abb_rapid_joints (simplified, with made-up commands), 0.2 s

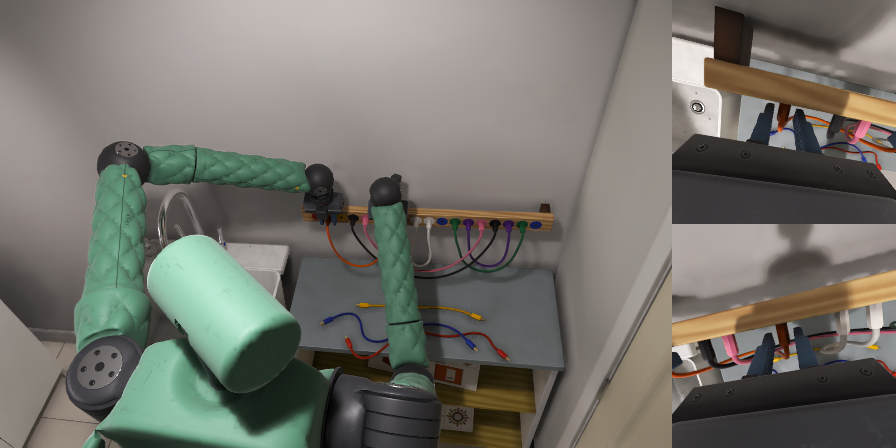R joints 29 -1 -14 98 3 -106 11, 858 -99 278, 34 3 -94, 7 -100 0, 28. L joints 97 28 -120 94 -97 60 -108, 847 90 277, 17 2 -98, 6 -100 -1, 28. Torso joints 923. Camera -262 -316 1534, 64 22 -73, 21 -97 -11
T_ROB_R: MoveAbsJ [29.3,-0.5,-14.2,97.6,3.3,-105.7,11.3], v10, fine, tool0;
T_ROB_R: g_MoveTo 27.8;
T_ROB_L: MoveAbsJ [96.7,27.8,-119.7,93.6,-96.6,59.9,-107.8], v10, fine, tool0;
T_ROB_L: g_MoveTo 27.8;
Set_torso [922.9];

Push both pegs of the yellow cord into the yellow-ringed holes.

T_ROB_R: MoveAbsJ [29.0,-0.7,-14.1,98.1,2.8,-105.7,12.1], v10, fine, tool0;
T_ROB_L: MoveAbsJ [96.9,28.0,-119.7,94.1,-96.7,60.1,-106.5], v10, fine, tool0;
